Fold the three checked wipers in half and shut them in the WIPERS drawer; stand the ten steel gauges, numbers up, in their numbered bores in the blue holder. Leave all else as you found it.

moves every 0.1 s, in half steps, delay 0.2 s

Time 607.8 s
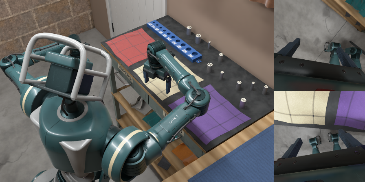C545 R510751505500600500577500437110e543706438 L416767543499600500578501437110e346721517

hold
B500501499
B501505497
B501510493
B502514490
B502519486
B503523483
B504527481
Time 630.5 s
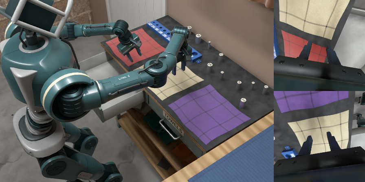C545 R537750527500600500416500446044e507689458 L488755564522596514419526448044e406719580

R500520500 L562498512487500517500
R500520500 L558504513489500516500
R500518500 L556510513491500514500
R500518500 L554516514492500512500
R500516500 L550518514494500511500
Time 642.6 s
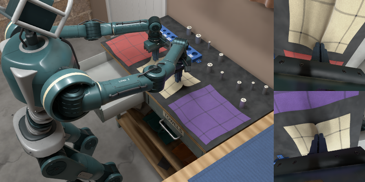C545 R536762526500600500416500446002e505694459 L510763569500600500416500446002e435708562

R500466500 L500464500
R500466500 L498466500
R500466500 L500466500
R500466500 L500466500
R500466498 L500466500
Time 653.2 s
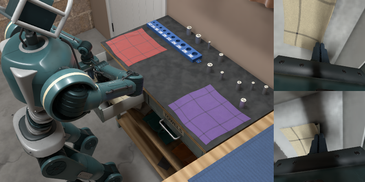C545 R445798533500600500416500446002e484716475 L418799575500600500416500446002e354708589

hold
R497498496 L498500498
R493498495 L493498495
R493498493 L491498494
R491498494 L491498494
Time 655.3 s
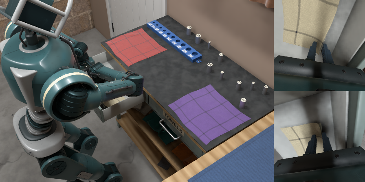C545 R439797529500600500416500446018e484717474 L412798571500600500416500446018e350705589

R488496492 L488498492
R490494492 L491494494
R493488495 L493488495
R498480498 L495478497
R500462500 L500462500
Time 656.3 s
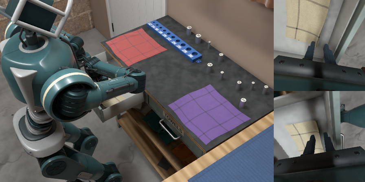C545 R438783528500600500416500446035e489709475 L411784570500600500416500446036e346696589

R523460514 L523458512
R509486506 L509486504
hold
hold
hold
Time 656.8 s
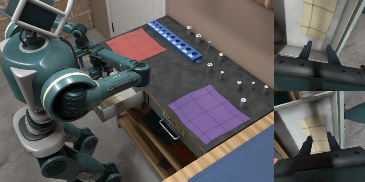C545 R444772532500600500416500446044e491703475 L417773574500600500416500446044e347695590

hold
B500499500
B500496500
B500491500
B500485500
B500481500
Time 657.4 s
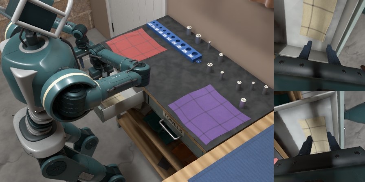C545 R445772530500600500416500446044e492704474 L418773572500600500416500446044e348695589

B500477500
B500473500
B500469501
B501467501
B501465500
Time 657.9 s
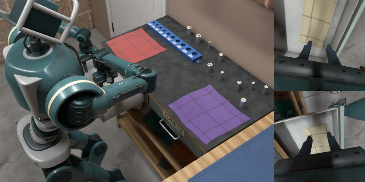C545 R452772519500600500416500446044e499704463 L425773561500600500416500446044e355695578

B500463500
B500462500
B500462501
B500463501
B500464500
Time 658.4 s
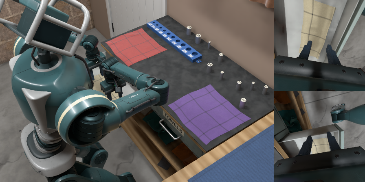C545 R462772503500600500416500445044e510704447 L435773545500600500416500446044e365695561

B501466500
B501468500
B500471500
L500500500 B500474500
B500478501
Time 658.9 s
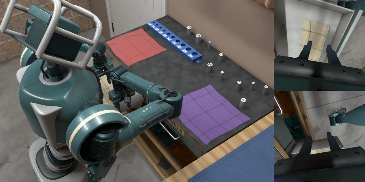C545 R472772488500600500416500445044e520704432 L445773530500600500416500446044e375695546

B500483501
B500488500
B500493500
hold
hold
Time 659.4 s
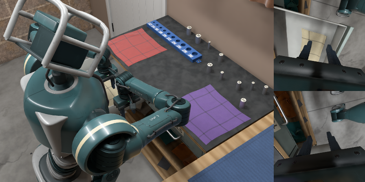C545 R477772481500600500416500445044e524704425 L450773523500600500416500446044e380695539

R504498499 L504498499
R525488491 L525488491
R548478484 L548478484
R563472479 L563472479
R569470478 L569470478
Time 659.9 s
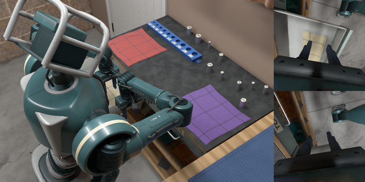C545 R482769480500600500416500445044e528702422 L454770522500600500416500446044e384698540

R571468478 L573468479
R575470479 L575470479
R579470478500502500500 L579470478
R582470479 L581470478
R584472479 L584470479
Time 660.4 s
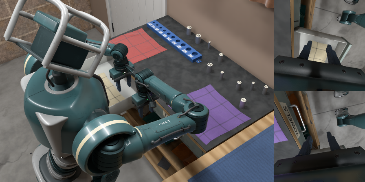C545 R501761474500600500416500446044e538695409 L474762516500600500416500446044e403707542

R585472479 L584472481500502500500
R588472480 L588470480
R588472482 L590470480
R591470484 L590470482
R591472484 L590472482
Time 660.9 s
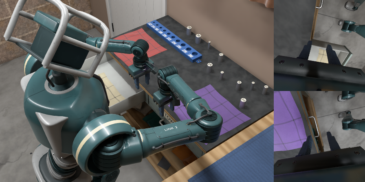C545 R524753468500600500416500446044e545690397 L497754511500600500416500446044e428710538

R591474484 L591474484
R591478486 L591478486
R591486488 L589484486
R590492490 L587490487500500498500
R586496491 L586496491
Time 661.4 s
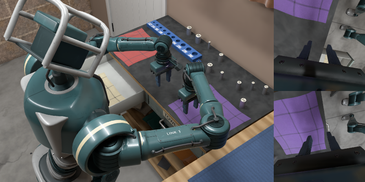C545 R548747464500600500416500446044e547686390 L521748507499600500416499446044e451706529

R584498491 L584500493
R580500494 L582500494
R579500496 L581500496
R575500497 L577500497
R565500499 L567500499
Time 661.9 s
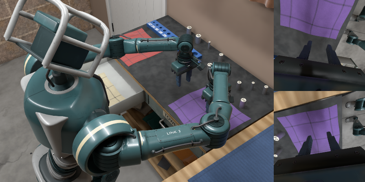C545 R571746462499600500416499446044e546686392 L543748505499600500416499446044e469699513

R541500500 L541500500
hold
L503502504
hold
hold
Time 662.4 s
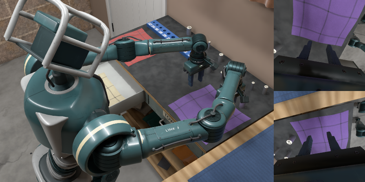C545 R579746462500600500416500446044e545686396 L552748504500600500416500446044e477694502

hold
hold
R500504500 L500504500
R500518500e500514498 L500516500e498514502
R500534500e500532498 L500534500e498532502
R500548500e500546498 L500548500e500544502
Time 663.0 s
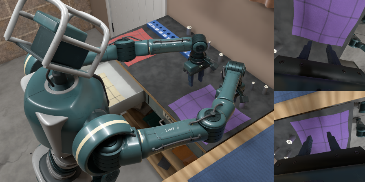C545 R580747462500600500416500446044e545687396 L553748504500600500416500446044e477695502

R500552500e500550500 L500552500e500548500
R500554500e500550500 L500552500e500548498
R500548500e500546500 L500548500e500546500
R500538500e500540498 L500538500e500542500
R500524500e502532498 L500524500e500532502
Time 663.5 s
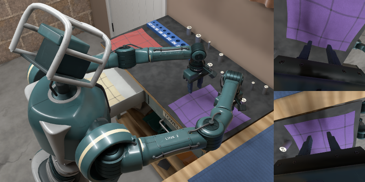C545 R580760462500600500416500446044e545700396 L552761504500600500416500446044e477707502

hold
hold
hold
hold
hold
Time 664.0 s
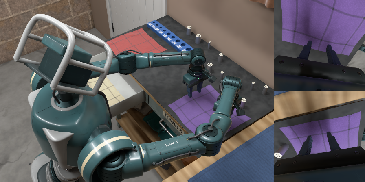C545 R580764462500600500416500446044e545704395 L553765504500600500416500446044e477711503

R500508500 L500508500
R500514500 L502514500
R502520500 L504520499
R502520500 L504520499
R500520498 L504518499
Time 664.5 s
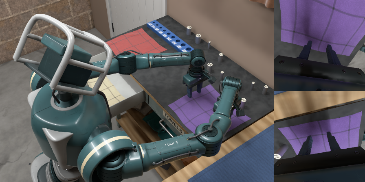C545 R580766462500600500416500446044e545705396 L553768504500600500416500446044e478712502

R500518498 L502516500
L502510498
hold
R500500502
hold
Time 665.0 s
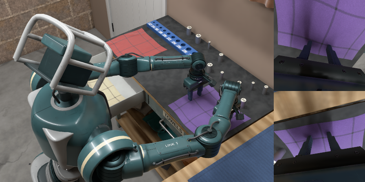C545 R580770462500600500416500446044e545707396 L553771504500600500416500446044e478713500

hold
hold
R500502500 L500502500
R500506500 L500506500
R500508500 L500508500
R500508498 L500508500
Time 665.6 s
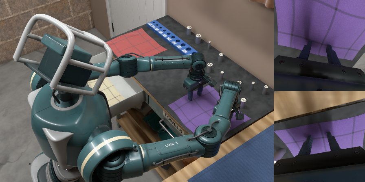C545 R580771462500600500416500446044e545707396 L553772504500600500416500446044e478713500

R500508498 L500506500
L500508500
L500508500498498500500
hold
hold
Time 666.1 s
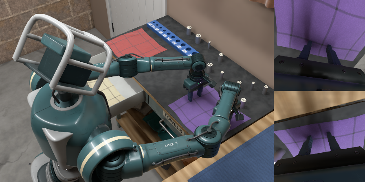C545 R580771462500600500416500446044e545707396 L553772504500600500416500446044e479713499

R500508500500500500494 L500508500500500500493
hold
hold
hold
R502508500498500500494 L500510502500500500495
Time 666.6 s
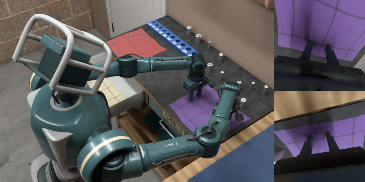C545 R580771462500600500416500446039e545707396 L553772504500600500416500446038e478714499

L500508502
R500508498500500500494 L500508502500500500493
R500508498
R502508498500500500494 L500508502500500500494
R502508500
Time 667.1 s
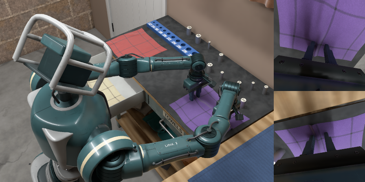C545 R580771462500600500416501446029e545707396 L553772504500600500416500446029e478714500

R502508500498500500494 L500508502500500500494
hold
R500508500500500500493 L500508502500498502493
hold
R502508498500500500493 L500508502500500500493
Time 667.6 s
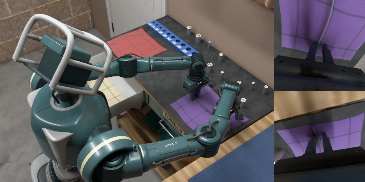C545 R580771462501600500416500446013e545707396 L553772504500600500416500446013e479713499

R502508498500500500493 L500508502498500500493
R500510498
hold
R500508498
hold
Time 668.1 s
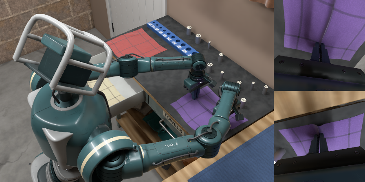C545 R580771462501600501416501446005e545707396 L554772504500600500416500446004e479713499

L498510498
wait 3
L496508499
R500510498
hold
R500508498 L498510500
hold
hold
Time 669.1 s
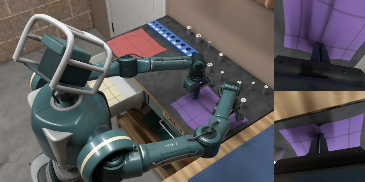C545 R580771462501600501416501446005e545707396 L554772504501600500416500446004e479713499

hold
L498508500
R500510498
hold
hold
R500508498
L498510500
hold
hold
hold
R500510498 L498508500
hold
hold
R500508498
L498510500
hold
hold
hold
R500510498
L498508500
hold
hold
R500508498 L498510500
hold
hold
hold
hold
L498508500
R500510498
hold
hold
R500508498 L498510500
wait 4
R500510498
hold
hold
R500496498496500503500 L496494499
R500482498 L495480497500500502500
R500466500498500502495 L498466498500500500495
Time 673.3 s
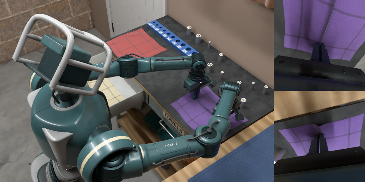C545 R580771462501600500416501446004e545707396 L554772504500600500416500446003e479713499

R500458500 L498460498
R500458500 L498458498
R500458500 L498458500
R500456500 L498456500
R500456500 L498456498
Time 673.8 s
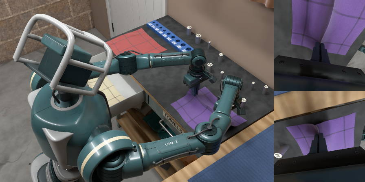C545 R580762462499600499416499446002e545702396 L553763503500600500416500446002e478710502

R498456500 L500454498
R498456498 L498456498
R498456498 L498456498
R498458498 L496458499
R491460498 L491458498
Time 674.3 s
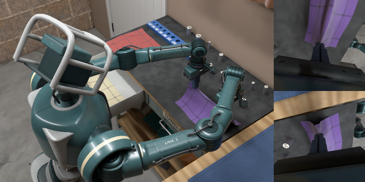C545 R580750462499600499416499446002e545696396 L553751503500600500416500446002e478705503

R484460493 L485460495
R475460489 L476462491
R466464484 L466464484
R462472483 L462472483500502502500e477502535
R462482481 L460484482e473498538
